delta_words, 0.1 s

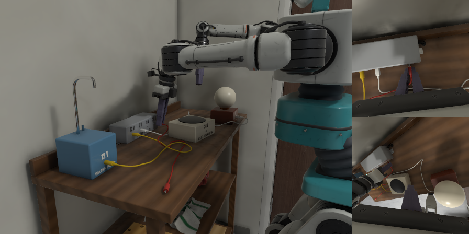R 105 115 1145, -8 91 -40, 83 29 48, 0. L -67 276 1037, -17 98 8, 41 0 91, 11. Base. Camera 314, 0 24 97, 100 0 0

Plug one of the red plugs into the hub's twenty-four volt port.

R right 0 open 1 L left 6 away 3 tipaway 0 close 11 B500500500
